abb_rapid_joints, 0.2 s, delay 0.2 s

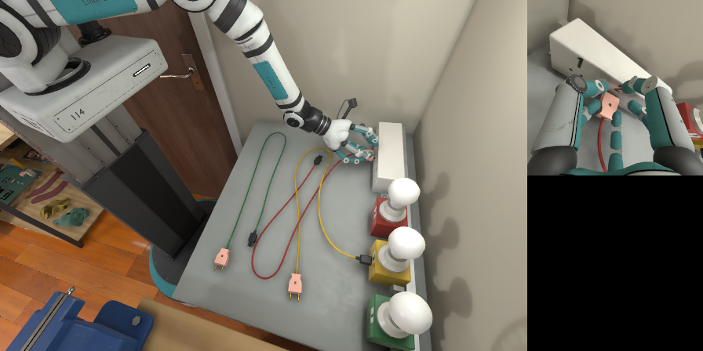R joints -38 81 77 35 -42 94, 701 385 61, 85 19 -48, 5 -96 -27, 45, tips 0 -30 146, 28 -9 146, 17 23 145, -17 28 147, -29 -12 147. Torso joints 864. Camera 743 -192 633, -40 48 -78, 86 48 -15
MoveAbsJ [-38.4,81.4,76.7,34.8,-42.2,94.4], vmax, fine, tool0;
g_MoveTo 45.2;
Set_thumb [0.0,-30.2,146.1];
Set_index [27.6,-8.7,145.7];
Set_middle [17.2,23.3,145.3];
Set_ring [-17.2,27.7,146.7];
Set_little [-29.4,-12.3,146.6];
Set_torso [863.9];

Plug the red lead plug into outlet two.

MoveAbsJ [-38.9,80.1,79.5,34.8,-43.0,95.1], vmax, fine, tool0;
g_MoveTo 63.5;
Set_thumb [0.0,-38.8,146.5];
Set_index [36.6,-11.9,146.5];
Set_middle [23.0,32.0,147.1];
Set_ring [-27.0,32.9,147.0];
Set_little [-40.5,-11.0,147.0];
